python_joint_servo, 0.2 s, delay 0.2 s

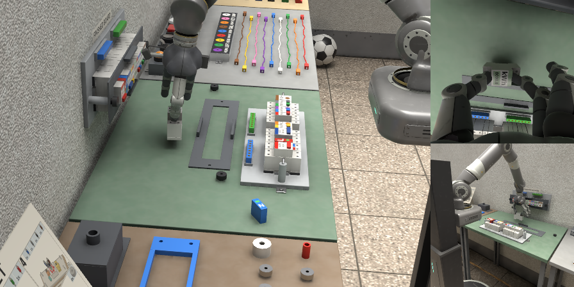R joints 29 40 25 101 -34 43 80, 645 -93 102, 12 1 -99, 12 -99 1, 37, tips 0 -32 175, 30 97 175, 0 28 177, -30 97 175. Torso joints 822. Camera 417 1530 837, 7 -89 -45, -100 -9 4
arm.servo_j([0.503, 0.694, 0.431, 1.759, -0.599, 0.755, 1.389])
arm.gripper.move(0.037)
arm.move_thumb(0.000, -0.032, 0.175)
arm.move_index(0.030, 0.097, 0.175)
arm.move_middle(0.000, 0.028, 0.177)
arm.move_ring(-0.030, 0.097, 0.175)
torso.move(0.822)

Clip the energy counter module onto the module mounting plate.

arm.servo_j([0.524, 0.656, 0.448, 1.780, -0.587, 0.775, 1.351])
arm.gripper.move(0.022)
arm.move_thumb(0.000, -0.001, 0.163)
arm.move_index(0.030, 0.095, 0.177)
arm.move_middle(0.000, -0.018, 0.154)
arm.move_ring(-0.030, 0.095, 0.176)
